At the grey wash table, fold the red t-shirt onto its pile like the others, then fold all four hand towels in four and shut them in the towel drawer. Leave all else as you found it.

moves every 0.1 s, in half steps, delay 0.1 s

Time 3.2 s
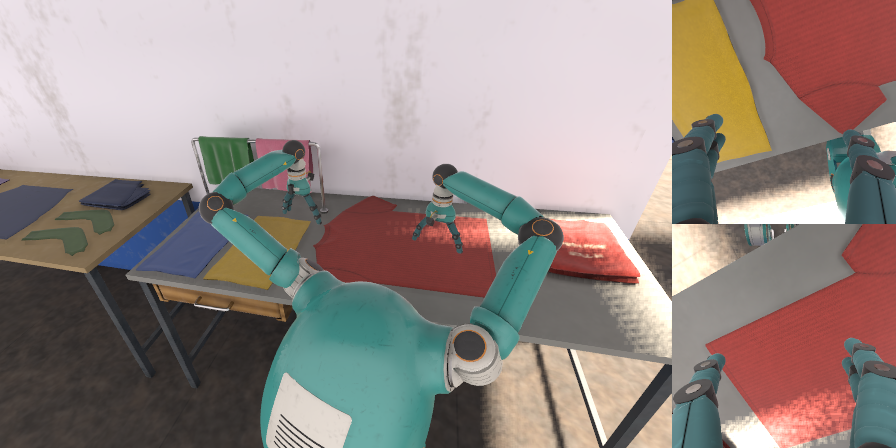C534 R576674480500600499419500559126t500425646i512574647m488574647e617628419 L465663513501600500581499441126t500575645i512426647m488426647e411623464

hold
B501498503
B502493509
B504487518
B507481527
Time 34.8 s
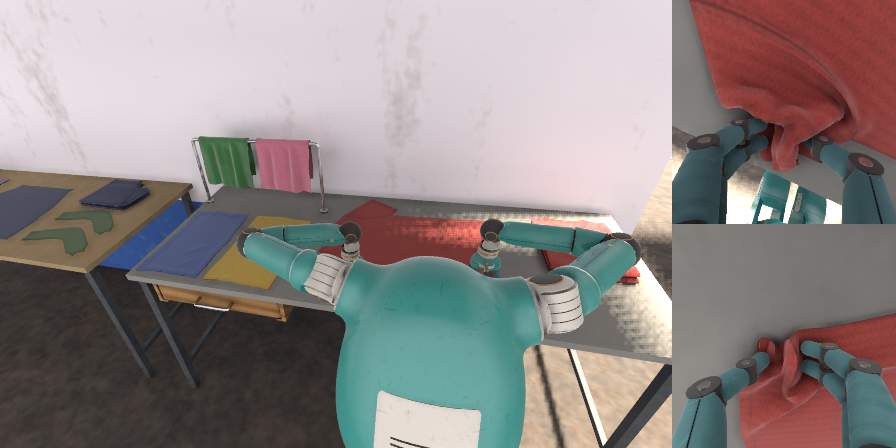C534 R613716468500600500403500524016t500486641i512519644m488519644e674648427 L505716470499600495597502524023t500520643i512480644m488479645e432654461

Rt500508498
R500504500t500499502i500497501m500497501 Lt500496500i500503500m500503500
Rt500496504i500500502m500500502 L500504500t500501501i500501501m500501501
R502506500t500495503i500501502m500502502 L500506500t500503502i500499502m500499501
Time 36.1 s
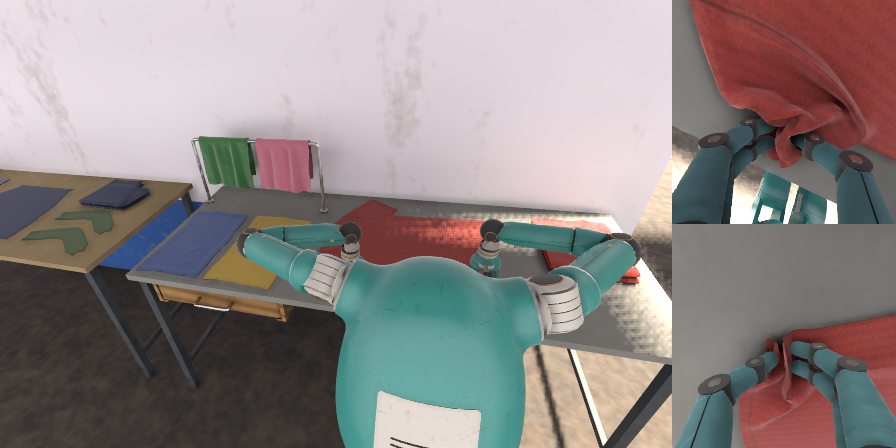C534 R613716468500600500403500524012t500485644i512515645m488514645e674648427 L505716470499600495597502524016t500516644i512484645m488483646e432654461

hold
R500508500t500501500i500500501m500500501 Lt500500501i500500501m500501500
R500506500t500505499i500497500m500497500 L500506500t500496500i500503500m500505499
Rt500509497i500493498m500493498 L500504500t500492497i500507498m500508497
R502504500t500509497i500492498m500493498 Lt500491497i500508498m500508498
R502504500t500508497m500493498 Lt500492497m500507498
Ri500494498m500493498 Li500504499
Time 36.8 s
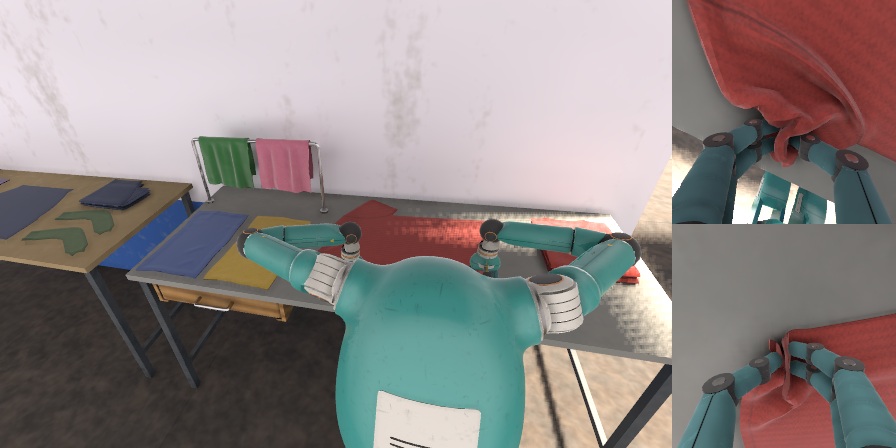C534 R613716468500600500403500524004t500490643i512512645m488512645e674648427 L505716470499600495597502524004t500511642i512490644m488489644e432654461

Ri500493498 Lt500494498i500504499m500504499
hold
R502506500t500507497 L500504500i500504499m500504499
Rm500493498 Lt500494498
hold
Li500505499
hold
L498502500m500505499
R502504500 L498500500t500493498
R502502500 L500496500498502498500
R502498500 L500488500i500505498m500505498
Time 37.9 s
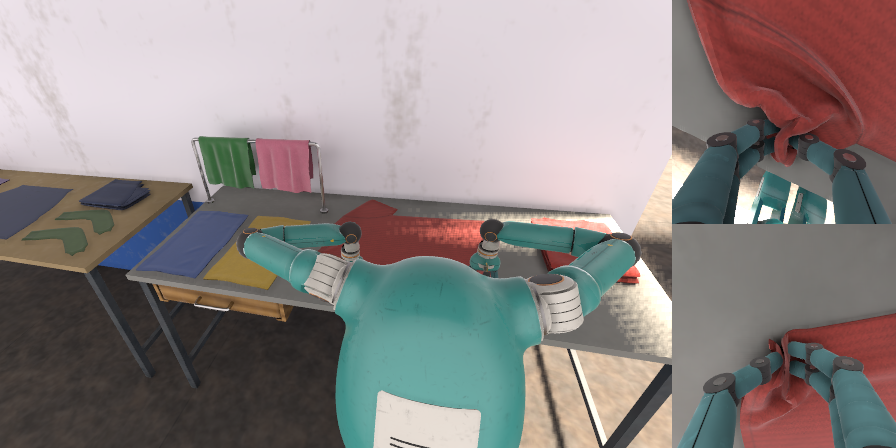C534 R613716468500600500403500524004t500490643i512511645m488511645e674648427 L505716470499600494597502524002t500510643i512491645m488491645e432654461

R502494500 L500478502498502498500t500492497i500506498
R502490502i500493498 L501472504496504499500m500506498
R501486504 L501468508493504497500
R501484504 L502462512493504497500
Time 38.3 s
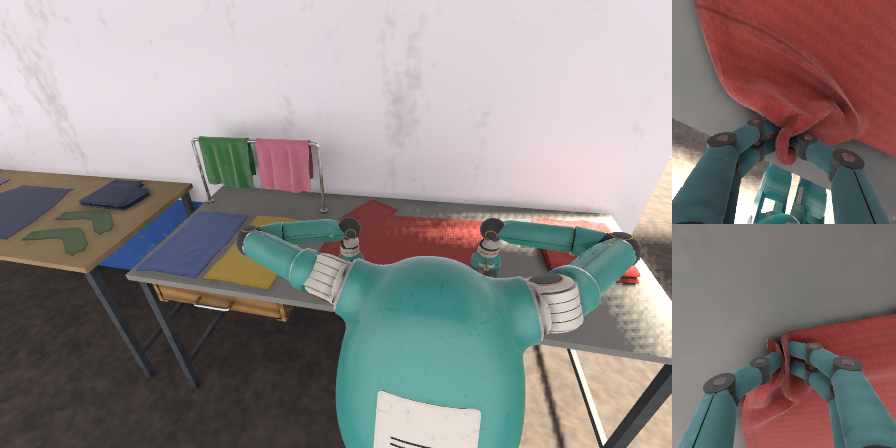C534 R613714468500600500403500524003t500490643i512511645m488511645e674647427 L505711471500600492598501521002t500510644i512491645m488491645e431650461

R501482506t500508497 L502458514493506497500t500491497
R501482508 L505456517493506497500
R501482508 L506456521496506499500t500491496i500507498m500506498
R502482510m500493498 L508458525500510498500t500491496m500507498
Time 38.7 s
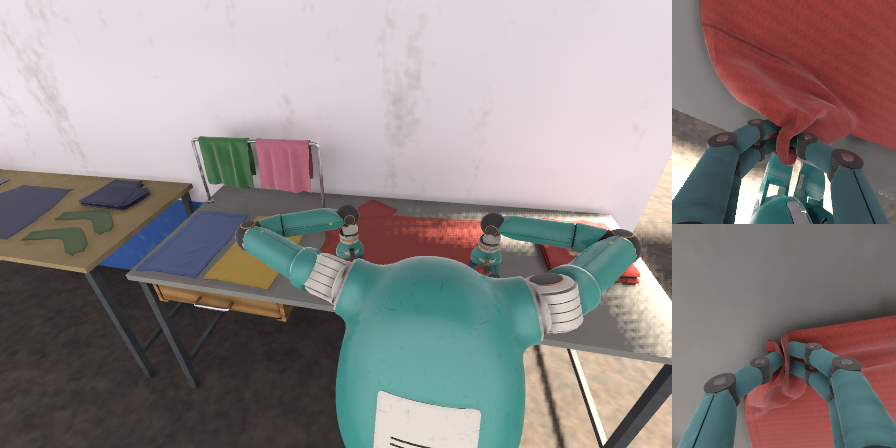C534 R613710470500600500403500524003t500491643i512511645m488511645e674645428 L506701474502599487598500517002t500510644i512491645m488491645e433647463

R504482511i500492497m500492497 L509460527504512499500
R502484514 L509462529504512501500i500508497
R502486514 L510466533504512501500t500490496m500507497
R503486516 L510468537504512499500
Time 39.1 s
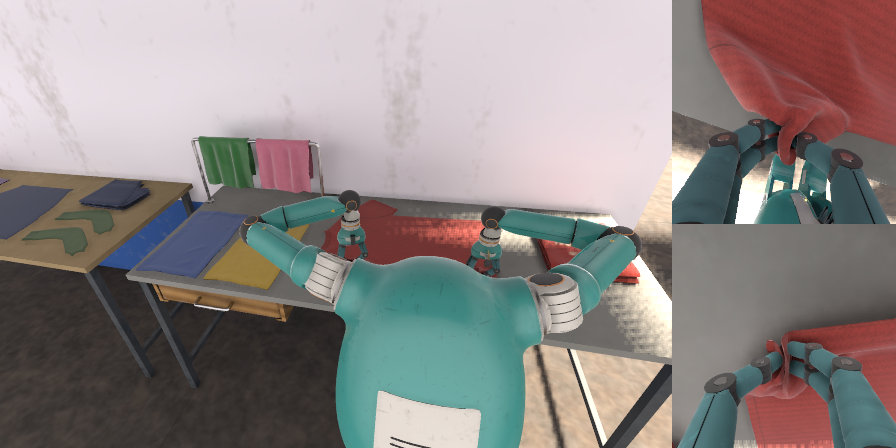C534 R614706473500600500403500524003t500490643i512511645m488511646e673643429 L508692480501599489600500509001t500510644i512491646m488491646e437646467

R503486518 L511470539506512499500e519486517
R503488518 L513472540506512501500e517474517
R503490520 L513474542506512501500i500508497e522480519
R503492520 L514478544504512499500e519486517
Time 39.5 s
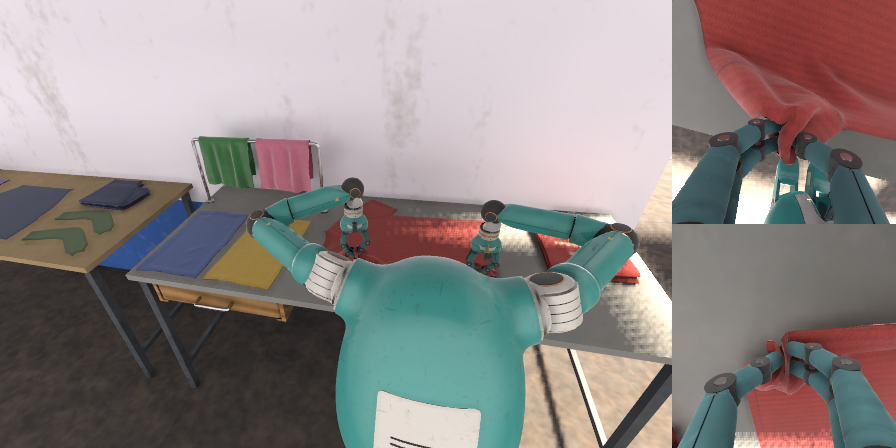C534 R614703477500600500403500524003t500490643i512511645m488511646e672642430 L511685491500600494600500498001t500510644i512491646m488491645e441642471

R503490520 L512482547504512499500e521482517
R503494520 L512486547506512499500m500508497e523484516
R506494521 L514488546506512501500
R505496519 L514492546506510501500
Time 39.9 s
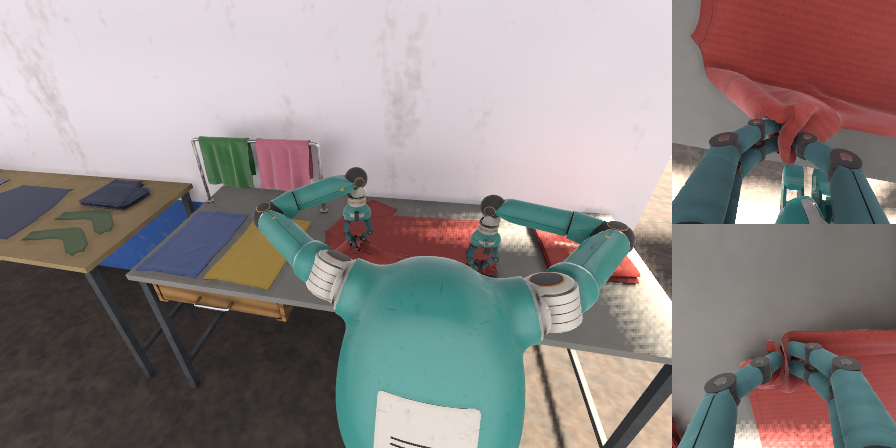C534 R615701482500600500403500524003t500490643i512511645m488511646e671641432 L514681501500600497599500489001t500510644i512491646m488492645e446639475

R503498518 L512496543506510499500
R503500516 L510498537506508499500
R502500514 L509498531506506499500
R502500512 L508500525506504499500
